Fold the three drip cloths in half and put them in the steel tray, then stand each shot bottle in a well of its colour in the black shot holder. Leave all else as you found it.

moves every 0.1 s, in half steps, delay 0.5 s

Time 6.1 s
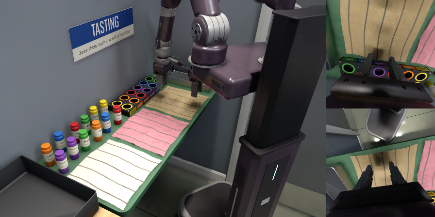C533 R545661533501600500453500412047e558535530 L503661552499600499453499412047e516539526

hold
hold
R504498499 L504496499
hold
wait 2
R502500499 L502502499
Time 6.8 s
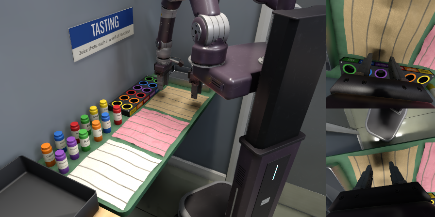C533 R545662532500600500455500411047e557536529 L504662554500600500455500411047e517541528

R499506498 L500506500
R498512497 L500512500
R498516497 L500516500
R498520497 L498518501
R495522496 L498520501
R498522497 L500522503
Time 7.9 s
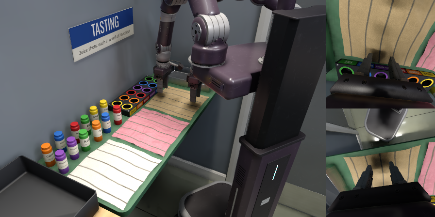C533 R544667532500600500454500411047e555541529 L503667554500600500455500411047e516546529

R502514499 L502514499
R502508499 L503508500
L503502500
hold
hold
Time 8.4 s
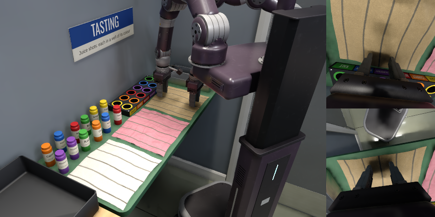C533 R543674532500600500454500411047e553548529 L503673554500600500455500411047e515551531

hold
R503500500 L502500499
R503502500 L502502499
R502504499 L502504499
L503504500
R503500498
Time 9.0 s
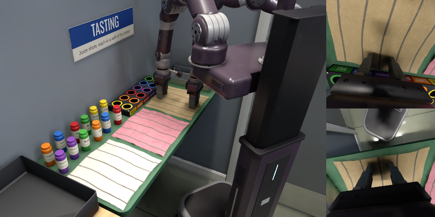C533 R543676532500600500454500411047e553550529 L503676554500600500455500411047e515554531

hold
L503498498
hold
hold
R501500502 L502500499
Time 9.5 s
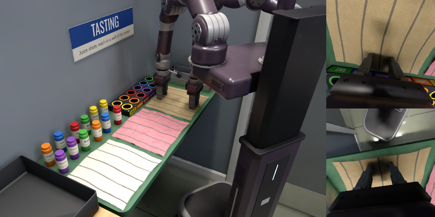C533 R543677532500600500454500411047e553551529 L503677555500600500455500411047e514555531

R503502500 L502502499
R502504499500500500497 L502504499500500500497
R502504499
R502504499500500500490
L502506499500500500509
R503504498500500500509
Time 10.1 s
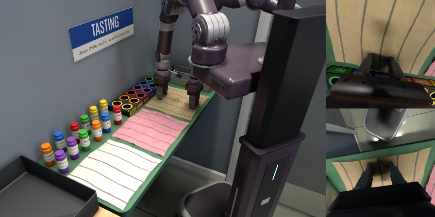C533 R543677532500600500455500411047e553551529 L503677554500600500455500411047e514555531

hold
hold
R503504500
hold
hold
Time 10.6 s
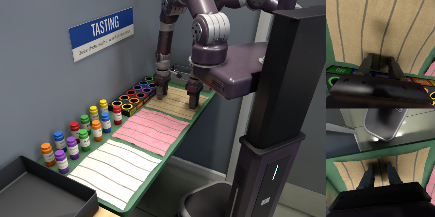C533 R543677532500600500455500411037e553551529 L503677554500600500455500411047e514555531

R503504500500500500495 L502504499500500500504
hold
hold
L502504499500500500490
R502504499500500500495 L502504499500500500494
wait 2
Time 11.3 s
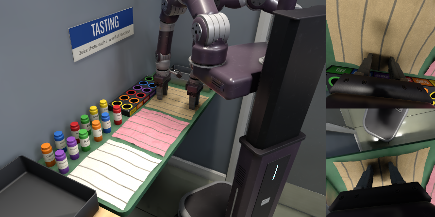C533 R543677532500600500455500411041e553551529 L503677554500600500455500411043e514555531

hold
R503504500500500500494 L502504499500500500496
hold
hold
hold
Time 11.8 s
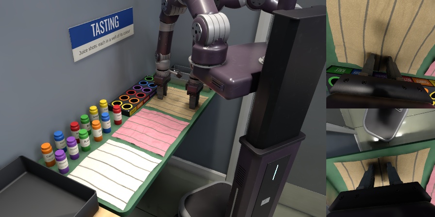C533 R543677532500600500454500411037e553551529 L503677554500600500455500411035e514555531

R503504498500500500494 L502504499501500502494
hold
hold
hold
R502502499500500500495 L503504500500500500494
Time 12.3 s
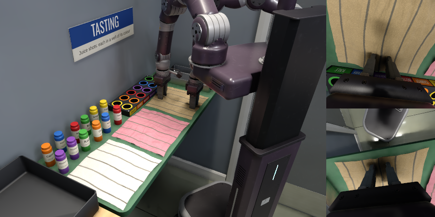C533 R543677532500600500454500411031e553551530 L503677554500600500455500411032e514555531

hold
hold
hold
R503502500500500500494 L502504499500502500495
hold
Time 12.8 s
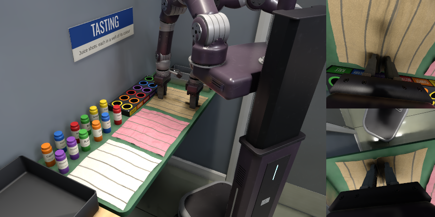C533 R543677532500600500454500411021e553551529 L503677554500600500455500411021e514555531

hold
hold
R503502498500500500495 L502504499500500500494
hold
hold
hold
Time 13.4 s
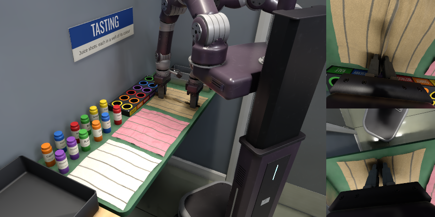C533 R543677532500600500454500411015e553551529 L503677554500600500454500411016e514555531

R504502499500500500495 L502504499500500500494
R504502499500500500495 L502504499500500500494
R502504499500500500495
hold
hold
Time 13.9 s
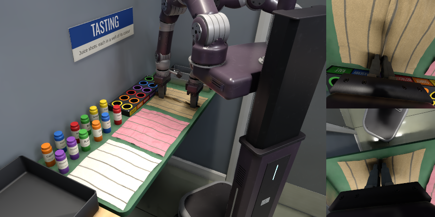C533 R543677532500600500454500411011e553551529 L503677554500600500454500411011e514555531

hold
hold
hold
hold
hold
